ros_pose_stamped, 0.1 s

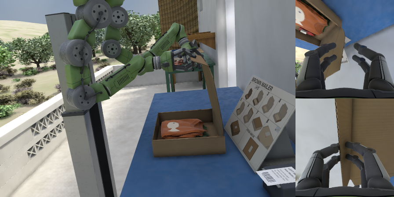R 463 -73 395, 100 -1 3, 3 0 -100, 0, tips 19 -8 143, 18 8 143, -18 8 143, -18 -8 142. L 498 235 308, 40 -41 -82, 71 70 0, 44, tips 18 30 147, 18 -30 146, -18 -30 146, -18 30 146. Base. Camera 397 -1215 544, -14 95 -26, 99 11 -12
right_pose: {position: {x: 0.4628, y: -0.0725, z: 0.3946}, orientation: {x: -0.490, y: 0.496, z: -0.508, w: 0.506}}
right_gripper: {position: 0.0001}
right_thumb: {thumb_x: 0.0187, thumb_y: -0.0081, thumb_z: 0.1430}
right_index: {index_x: 0.0184, index_y: 0.0080, index_z: 0.1435}
right_middle: {middle_x: -0.0184, middle_y: 0.0082, middle_z: 0.1434}
right_ring: {ring_x: -0.0184, ring_y: -0.0075, ring_z: 0.1423}
left_pose: {position: {x: 0.4978, y: 0.2351, z: 0.3077}, orientation: {x: 0.368, y: 0.879, z: -0.117, w: 0.278}}
left_gripper: {position: 0.0435}
left_thumb: {thumb_x: 0.0182, thumb_y: 0.0299, thumb_z: 0.1467}
left_index: {index_x: 0.0184, index_y: -0.0296, index_z: 0.1462}
left_middle: {middle_x: -0.0184, middle_y: -0.0296, middle_z: 0.1463}
left_ring: {ring_x: -0.0184, ring_y: 0.0296, ring_z: 0.1465}
base: {forward: 0.0000, left: 0.0000, turn_left: 0.000}

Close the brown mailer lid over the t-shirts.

right_pose: {position: {x: 0.4661, y: -0.0724, z: 0.3869}, orientation: {x: -0.482, y: 0.486, z: -0.517, w: 0.514}}
right_gripper: {position: 0.0000}
right_thumb: {thumb_x: 0.0187, thumb_y: -0.0002, thumb_z: 0.1390}
right_index: {index_x: 0.0184, index_y: -0.0064, index_z: 0.1369}
right_middle: {middle_x: -0.0184, middle_y: -0.0070, middle_z: 0.1360}
right_ring: {ring_x: -0.0184, ring_y: 0.0155, ring_z: 0.1268}
left_pose: {position: {x: 0.4983, y: 0.2354, z: 0.3075}, orientation: {x: 0.368, y: 0.879, z: -0.118, w: 0.278}}
left_gripper: {position: 0.0434}
left_thumb: {thumb_x: 0.0182, thumb_y: 0.0300, thumb_z: 0.1466}
left_index: {index_x: 0.0184, index_y: -0.0294, index_z: 0.1461}
left_middle: {middle_x: -0.0184, middle_y: -0.0294, middle_z: 0.1462}
left_ring: {ring_x: -0.0184, ring_y: 0.0294, ring_z: 0.1464}
